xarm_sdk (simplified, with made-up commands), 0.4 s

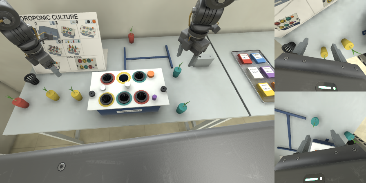R 499 -280 1021, 0 0 -100, -90 -44 0, 66. L 551 357 970, -1 0 -100, -70 -71 1, 75. Base. Camera 116 -8 1445, 49 -6 -87, -12 -99 0
right.set_servo_cartesian([499.2, -280.1, 1021.5, 179.9, 0.2, -63.9])
right.set_gripper_position(509)
left.set_servo_cartesian([550.9, 357.4, 970.3, 179.6, 0.1, -44.8])
left.set_gripper_position(583)
base.move(0.0, 0.0, 0.0)

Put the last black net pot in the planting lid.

right.set_servo_cartesian([499.3, -280.4, 1021.4, 180.0, 0.1, -63.9])
left.set_servo_cartesian([567.9, 458.1, 954.6, 179.7, 0.3, -43.1])
base.move(-0.2, 0.0, 0.0)
